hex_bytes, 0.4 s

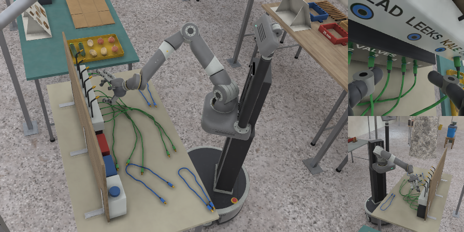R -289 1461 1516, -77 59 26, -24 -63 73, 71, tips 0 -49 176, 30 125 157, 0 46 176, -30 124 157. Base. Camera 2454, 7 73 68, 100 -9 0

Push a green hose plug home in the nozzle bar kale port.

8C33B06B68757D28DE8B8800800800800800800800800800800800800800800800
